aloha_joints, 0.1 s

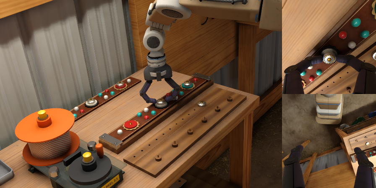R joints 136 -11 -98 91 -70 44 107, 285 16 303, 0 0 -100, 0 100 0, 126, tips 0 -74 146, 0 74 147. L joints 100 44 -137 70 -54 19 -169, 431 470 36, 0 0 -100, -31 -95 0, 29, tips 0 24 129, 0 -21 129. Torso joints 578. Base. Camera -618 887 717, 83 -28 -49, -37 -92 -11
[1.750, 0.768, -2.386, 1.227, -0.943, 0.331, -2.943, 0.23, 0.000, 0.024, 0.129, 0.000, -0.021, 0.129, 2.367, -0.190, -1.716, 1.590, -1.221, 0.764, 1.862, 1.00, 0.000, -0.074, 0.146, 0.000, 0.074, 0.147, 0.578, 0.000, 0.000, 0.000]

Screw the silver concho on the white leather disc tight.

[1.750, 0.769, -2.385, 1.229, -0.943, 0.329, -2.939, 0.25, 0.000, 0.026, 0.129, 0.000, -0.024, 0.130, 2.368, -0.189, -1.714, 1.592, -1.222, 0.763, 1.863, 1.00, 0.000, -0.074, 0.146, 0.000, 0.074, 0.147, 0.578, 0.000, 0.000, 0.000]
